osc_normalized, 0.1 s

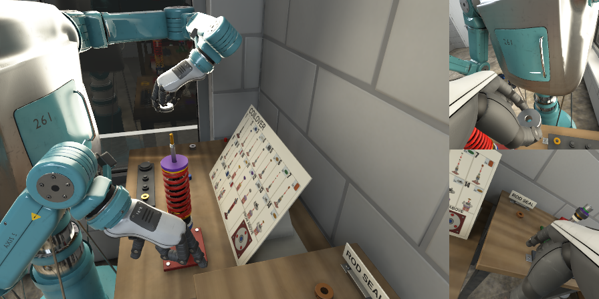R 439 -220 920, 0 14 -99, 100 -4 0, 72, tips 15 -12 123, 16 105 124, 6 44 74. L 337 148 1043, -38 30 -88, 61 79 1, 19, tips 16 -23 124, 15 -69 125, 7 -45 63. Base. Camera 573 -535 1329, -10 85 -51, 99 12 0

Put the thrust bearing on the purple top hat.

[0.000, 0.000, 0.000, 0.000, 0.000, 0.000, -0.49, 0.000, 0.000, 0.000, 0.000, 0.000, 0.000, 0.000, 0.000, 0.000, 0.044, -0.134, 0.048, 0.005, 0.001, 0.075, 0.90, 0.000, 0.000, 0.000, 0.000, 0.000, 0.000, 0.000, 0.000, 0.000, 0.000, 0.000, 0.000]
